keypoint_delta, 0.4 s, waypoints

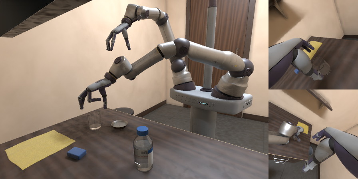R -83 -43 918, 0 100 0, -83 0 -56, 106, tips 16 -12 136, 28 115 137, 6 116 138, -18 116 134. L -215 239 707, -17 98 -6, 91 19 37, 98, tips 17 6 137, 28 -109 138, 5 -109 138, -11 -30 88. Camera 352, -1 23 97, 100 5 0

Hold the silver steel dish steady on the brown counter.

R500500500 L515470500496499499504501502t500500500i500500500m500500501r500500500
